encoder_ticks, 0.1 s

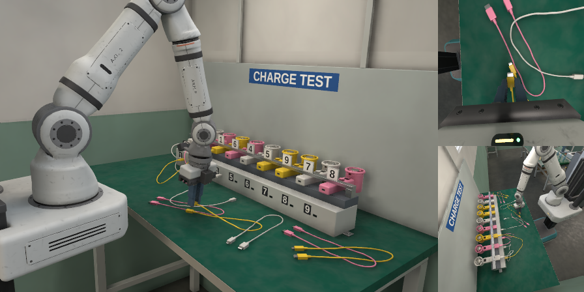R joints 16 33 134 30 18 -135, 418 -64 48, 0 16 -99, 100 1 0, 15. Torso joints 533. Base. Camera -308 -822 472, 72 66 -23, 68 -73 2
2227,2421,3569,2391,2257,509,15,533,0,0,2048

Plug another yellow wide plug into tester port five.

2203,2432,3533,2424,2251,682,0,533,0,0,2048
